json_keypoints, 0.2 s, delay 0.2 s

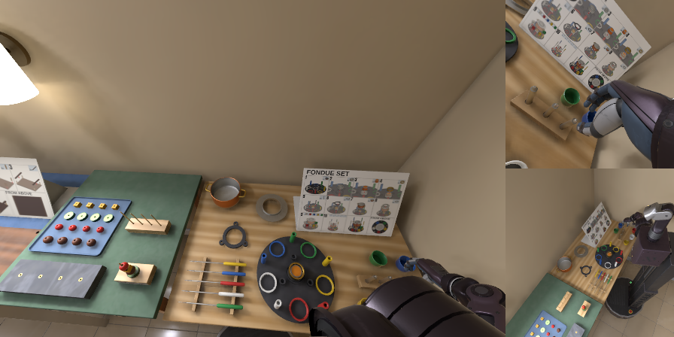R 121 -577 134, 0 0 -100, 94 -34 0, 28, tips 12 19 105, 20 59 105, 5 60 105, -8 34 55, -18 33 50. Base. Head -17 47. Camera 124 -27 824, 65 -20 -73, -29 -96 0
{"arm": {"points": [120.2, -577.3, 253.6, 98.3, -569.0, 133.5, 143.4, -585.4, 133.7], "thumb": [12.3, 18.9, 104.7], "index": [20.0, 59.4, 105.4], "middle": [5.1, 59.6, 105.4], "ring": [-8.3, 33.6, 55.5], "little": [-18.0, 33.0, 49.8]}, "base": [0.0, 0.0, 0.000], "head": [-0.299, 0.821]}

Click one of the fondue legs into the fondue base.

{"arm": {"points": [121.9, -576.7, 247.0, 98.7, -568.6, 127.1, 144.1, -585.1, 126.9], "thumb": [12.4, 18.7, 104.7], "index": [19.5, 59.4, 105.3], "middle": [5.1, 59.7, 104.8], "ring": [-8.3, 33.8, 55.2], "little": [-17.9, 33.0, 49.9]}, "base": [0.0, 0.1, 0.000]}
